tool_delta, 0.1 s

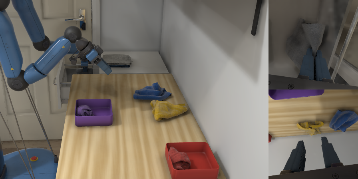R -102 583 1431, 67 74 8, -18 6 98, 36. L -315 898 2194, -5 87 49, -9 -49 87, 7. Base. Camera 1590, 1 43 90, 100 -3 0

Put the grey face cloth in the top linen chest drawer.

R500500500 L500484512496500500497 B500500500
